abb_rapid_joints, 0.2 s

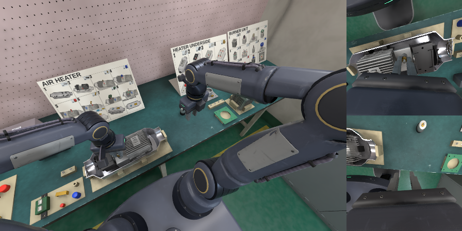R joints 12 -7 10 120 -21 67 -4, 311 -280 192, 0 0 -100, 16 -99 0, 30. L joints 7 31 47 119 -44 61 -132, 337 64 112, 0 0 -100, 34 94 0, 13. Torso joints 516. Base. Head -29 53. Camera 37 -37 671, 52 -29 -80, -49 -87 0
T_ROB_R: MoveAbsJ [11.8,-6.6,9.8,119.6,-20.6,67.4,-3.5], vmax, fine, tool0;
T_ROB_R: g_MoveTo 29.6;
T_ROB_L: MoveAbsJ [6.6,30.8,47.1,119.3,-43.9,61.5,-131.6], vmax, fine, tool0;
T_ROB_L: g_MoveTo 13.4;
Set_torso [516.1];
Set_base [0.0,0.0,0.0];
Set_head [-29.1,53.3];

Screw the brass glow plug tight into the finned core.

T_ROB_L: MoveAbsJ [6.7,30.8,47.1,119.5,-43.9,61.4,-131.6], vmax, fine, tool0;
T_ROB_L: g_MoveTo 28.4;
Set_base [0.0,-0.1,0.0];
